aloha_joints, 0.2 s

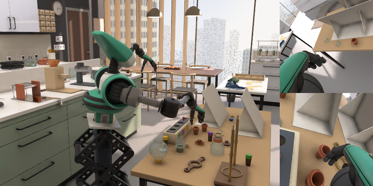R joints 80 28 -80 83 -128 62 -139, 616 -37 871, -2 0 -100, 95 32 -2, 62, tips 15 8 124, 23 85 126, 6 85 125, -10 40 66, -21 39 60. L joints 38 77 18 106 81 -104 12, 415 456 1175, 0 0 -100, -100 0 0, 96, tips 15 12 123, 21 -106 124, 4 -106 125, -13 -107 122, -28 -104 102. Torso joints 235. Base. Camera -206 -1675 1470, 24 95 -21, 97 -25 0
[0.670, 1.352, 0.308, 1.846, 1.408, -1.814, 0.209, 1.00, 0.015, 0.012, 0.123, 0.021, -0.106, 0.124, 0.004, -0.106, 0.125, -0.013, -0.107, 0.122, -0.028, -0.104, 0.102, 1.399, 0.487, -1.390, 1.454, -2.241, 1.074, -2.418, 0.65, 0.015, 0.008, 0.124, 0.023, 0.085, 0.126, 0.006, 0.085, 0.125, -0.010, 0.040, 0.066, -0.021, 0.039, 0.060, 0.235, 0.000, 0.000, 0.000]

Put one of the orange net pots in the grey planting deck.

[0.669, 1.351, 0.310, 1.846, 1.408, -1.816, 0.209, 1.00, 0.015, 0.012, 0.123, 0.021, -0.106, 0.124, 0.004, -0.106, 0.125, -0.013, -0.107, 0.122, -0.028, -0.104, 0.102, 1.391, 0.484, -1.398, 1.453, -2.264, 1.067, -2.396, 0.65, 0.015, 0.008, 0.124, 0.023, 0.086, 0.126, 0.006, 0.085, 0.125, -0.010, 0.040, 0.067, -0.021, 0.039, 0.060, 0.235, 0.000, 0.000, 0.000]
